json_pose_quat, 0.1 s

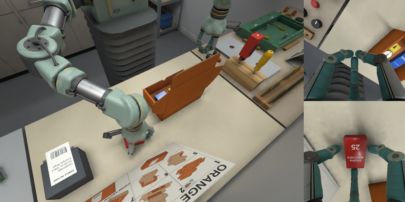R 614 -246 17, 0 0 -100, -70 71 0, 69, tips 0 -43 147, 36 21 147, -37 21 146. L 463 220 155, 0 0 -100, 94 -33 0, 6, tips 0 11 147, 9 -5 147, -9 -5 147. Base. Camera 800 -301 578, -46 30 -84, 55 84 1
{"right": {"position": [0.614, -0.246, 0.017], "rotation": [0.003, 0.379, -0.925, 0.000], "gripper": 0.069, "thumb": [0.000, -0.043, 0.147], "index": [0.036, 0.021, 0.147], "middle": [-0.037, 0.021, 0.146]}, "left": {"position": [0.463, 0.220, 0.155], "rotation": [0.000, 0.816, 0.578, 0.000], "gripper": 0.006, "thumb": [0.000, 0.011, 0.147], "index": [0.009, -0.005, 0.147], "middle": [-0.009, -0.005, 0.147]}, "base": [0.000, 0.000, 0.000]}

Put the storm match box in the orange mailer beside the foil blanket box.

{"right": {"rotation": [0.002, 0.379, -0.925, 0.000], "gripper": 0.062, "thumb": [0.000, -0.038, 0.147], "index": [0.033, 0.019, 0.147], "middle": [-0.033, 0.019, 0.146]}, "left": {"thumb": [0.000, 0.012, 0.147]}}
